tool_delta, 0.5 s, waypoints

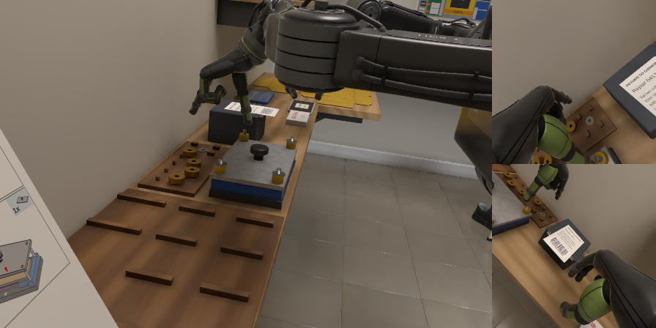R 164 215 1071, 0 100 0, -100 0 -6, 43, tips 15 18 125, 24 75 126, 6 76 125, -10 40 66, -22 39 60. L -29 236 887, 0 100 0, 95 0 -30, 71, tips 15 12 123, 15 -105 124, 6 -43 74, -10 -40 66, -21 -39 60. Base. Camera 327, 3 35 93, 100 -10 0

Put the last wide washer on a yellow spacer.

R500500500t500500500i500501500m500500500l500500500 L496497506500500500479t500485500i500515501m500500501r500500500l500500501 B500500500
